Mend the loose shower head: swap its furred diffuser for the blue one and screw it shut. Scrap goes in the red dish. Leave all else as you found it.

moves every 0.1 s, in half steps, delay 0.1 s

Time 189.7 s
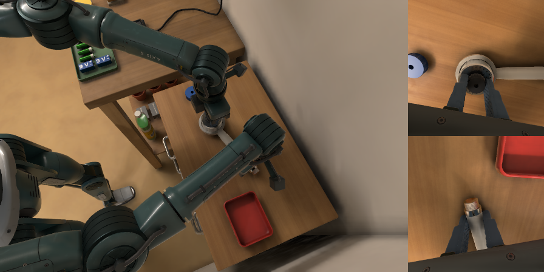C567 R523656292499600502421500438023e463594246 L499646322500600500541500409026e428576340

L500500500500464500500
L500500500500422500500
L502500500500398500500
L500500500500392500500
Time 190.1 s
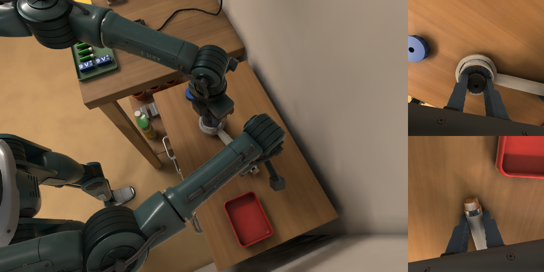C567 R523656292499600502421500438023e463594246 L499646322500600499578500437026e428576341

L500500502500390502500
L500500502502390502500
L500500502502390502500
L500500502502392502500
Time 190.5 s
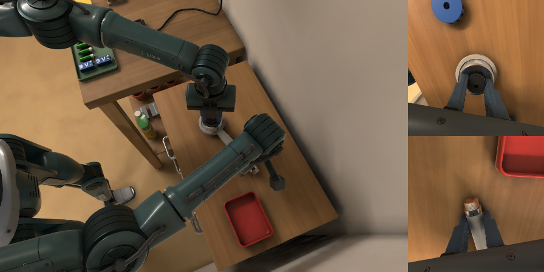C567 R522656292499600502421500438023e463594247 L499646322501600499599500512026e428576340

L498500502502392502500
L498500500502390502500
L498500500502390502500
L498500500502390502500
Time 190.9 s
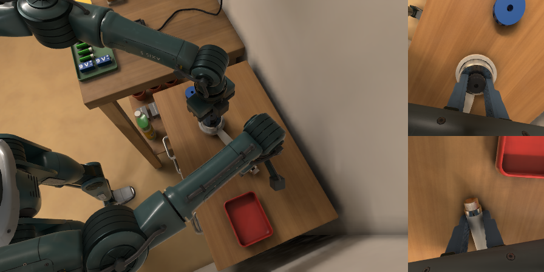C567 R522656292499600502422500438023e463594247 L499646322501600500561500579026e428576341

L498500500500392502500
L498500500500390502500
L498500500502390502500
L498500500500390502500
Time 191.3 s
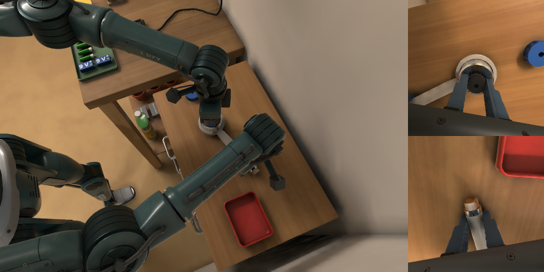C567 R522656292499600502422500438023e463594247 L499646322501600500485500599026e427576341

L498500500500392502500
L498500500502392502500
L500500500502390502500
L500500498500390502500
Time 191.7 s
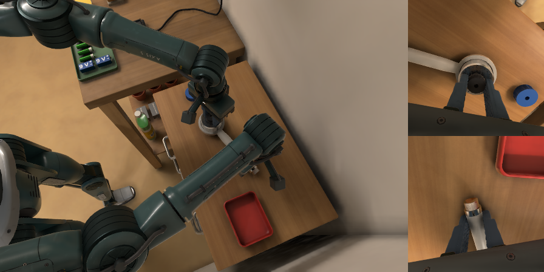C567 R522656292499600502422500438023e463594247 L499646323501600500419500558026e428576340

L498500498500392502500
L498500498502392502500
L498500498500390502500
L498500498500390502500
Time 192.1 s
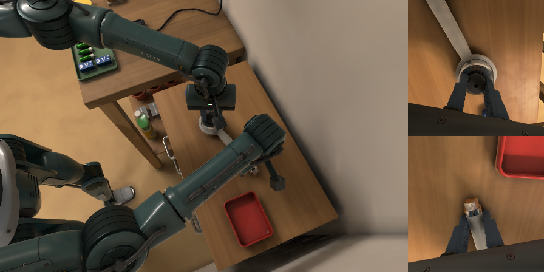C567 R523656292498600502422500438023e464594247 L499646322500600501402500483026e428576340

L500500498500392502500
L500500498500394502500
L500500500500426500500
L500500500500468500500
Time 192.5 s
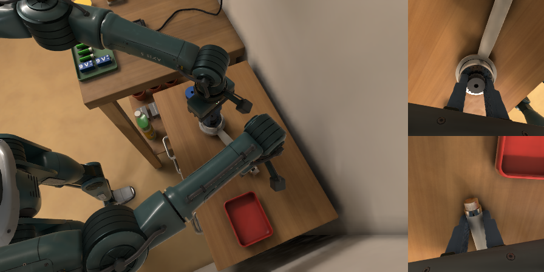C567 R523656292498600502421500438023e464594247 L499646322500600500436500423026e428577340

L500500500
hold
L500500500500500500511
hold
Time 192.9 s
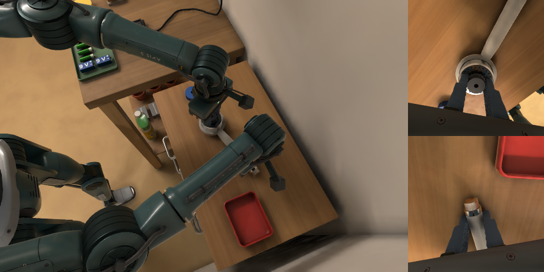C567 R523656292499600502421500438023e464594246 L499646322500600500438500421026e428577340

hold
hold
L500500500500504502500
L500500500500536502500
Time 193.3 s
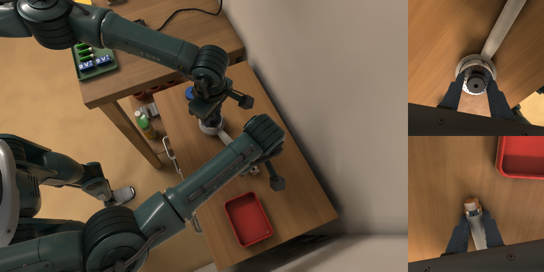C567 R523656292499600502421500438023e463594246 L499646322500600500437500422037e428576340

L500500500498578500500
L500502500498602500500
L502500500498608500500
L500500500500608500500
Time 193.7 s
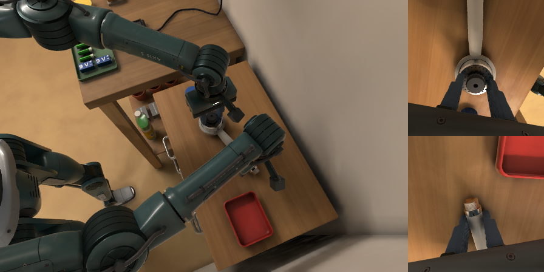C567 R523656292499600502421500438023e463594246 L499646322499600500403499477037e428576339

L500500500500610498500
L502500502498610498500
L502500500498610500500
L500500500500608500500
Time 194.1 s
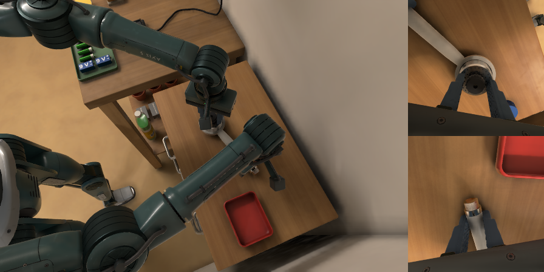C567 R523656292499600502421500438023e463594246 L499646322500600500416500554037e428576340

L500500500500608500500
L500500502498608500500
L500500500498610500500
L502502500500610498500
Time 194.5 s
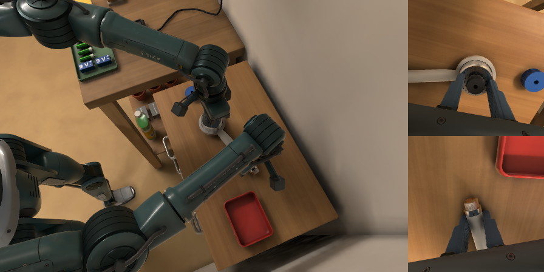C567 R523656292499600502421500438023e463594246 L499646322500600500480500598037e428576341

L502500500500608498500
L500500502498608500500
L500500500498610500500
L500502500500610500500
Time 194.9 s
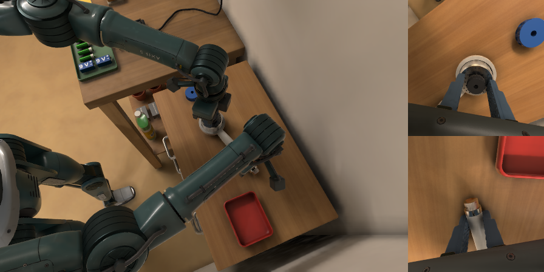C567 R523656292499600502421500438023e463594246 L499646322501600500556500583037e427576341

L500502500500610500500
L500500500500608500500
L500500500498608500500
L500500500498610500500
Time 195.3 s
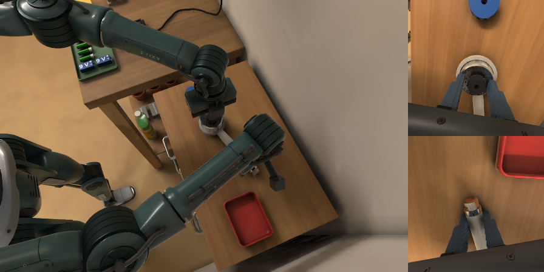C567 R523656292499600502421500438023e463594246 L499646322500600500598500518037e428576341

L500500500498610500500
L500500500500610500500
L500500500500608500500
L500500500500608500500
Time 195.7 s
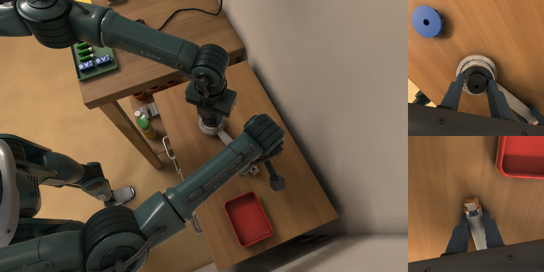C567 R523656292499600502421500438023e463594246 L499646322500600500581500442037e428576340

L500500500498606500500
L502500500498574500500
L502500500500532500500
hold
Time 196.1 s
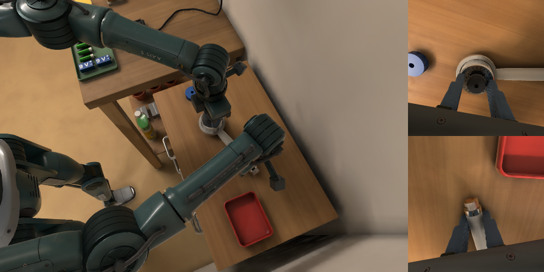C567 R523656292499600502421500438023e463594246 L499646322500600500541500409037e428576340

hold
L500500500500498500463
hold
hold
hold
